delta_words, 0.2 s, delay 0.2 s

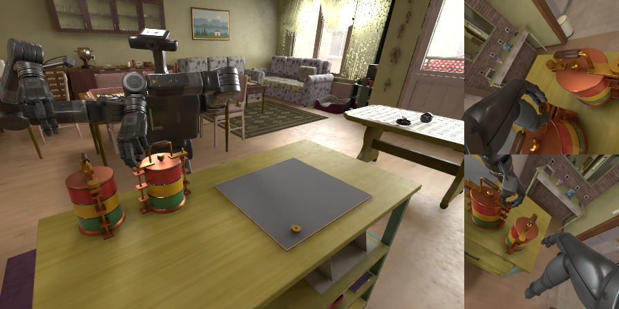R -539 233 678, 0 100 0, 55 0 -83, 96, tips 15 -12 123, 24 105 124, 6 106 125, -10 40 66, -22 39 60. L -281 322 622, 12 99 -1, -2 1 100, 19, tips 14 -29 124, 24 -64 125, 6 -64 125, -11 -43 56, -22 -42 51. Base. Camera 508, 1 43 90, 100 -1 0

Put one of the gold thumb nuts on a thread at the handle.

Rt500500500i500500500m500500500r500500501l500500500 L up 8 tipaway 0 open 7t500504500i500496500m500496500r500500500l501500500 B500500500
